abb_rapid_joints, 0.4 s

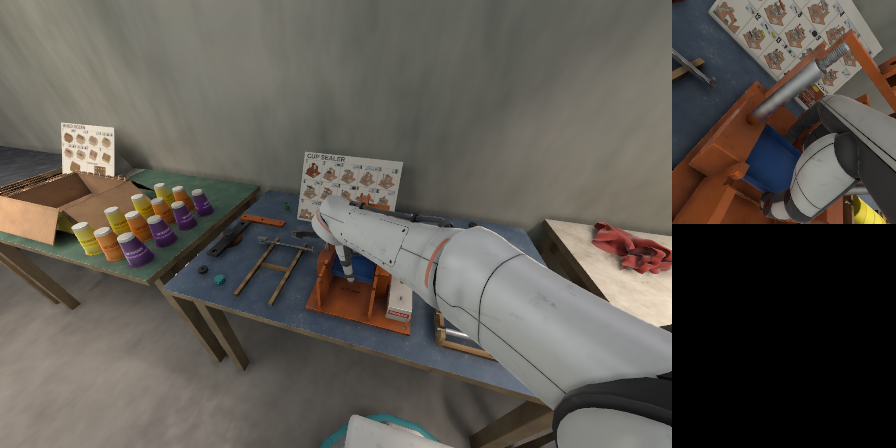R joints -41 -3 116 -55 58 44, 506 250 84, -1 -16 -99, 100 -2 -1, 56, tips 21 15 177, 22 120 178, 9 64 89, -14 60 80, -31 59 72. Torso joints 265. Base. Head 15 37. Camera 25 180 606, 77 21 -60, 26 -97 0
MoveAbsJ [-40.6,-2.8,115.7,-55.1,58.4,44.3], vmax, fine, tool0;
g_MoveTo 55.8;
Set_thumb [21.2,14.9,176.6];
Set_index [21.7,119.8,177.9];
Set_middle [8.9,64.1,88.8];
Set_ring [-14.4,60.2,79.6];
Set_little [-31.3,59.3,72.1];
Set_torso [265.0];
Set_base [0.0,0.0,0.0];
Set_head [15.1,37.0];

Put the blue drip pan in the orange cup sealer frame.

MoveAbsJ [-40.7,-0.8,119.5,-57.3,53.0,51.5], vmax, fine, tool0;
g_MoveTo 40.5;
Set_thumb [22.4,27.7,175.9];
Set_index [22.5,107.3,177.3];
Set_middle [8.9,64.1,88.7];
Set_ring [-14.4,61.2,78.6];
Set_little [-30.6,58.9,72.4];
Set_base [0.2,0.0,0.0];
